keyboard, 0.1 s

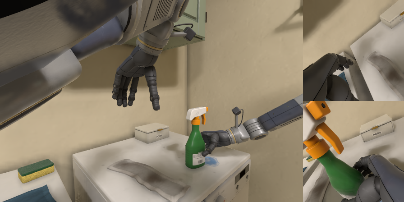R 170 250 587, -78 44 -45, -51 0 86, 68, tips 15 6 124, 21 88 125, 4 90 125, -12 90 122, -27 89 109. L -29 46 402, 0 100 0, 65 0 -76, 96, tips 15 12 123, 21 -106 124, 4 -106 125, -13 -107 122, -28 -104 102. Camera 310, 0 10 100, 100 2 0

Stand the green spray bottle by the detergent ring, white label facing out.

R> a1 s1 x11 thumb 0 1 0 index 0 -1 0 middle 0 -1 0 ring 0 -1 0 little 0 -2 0
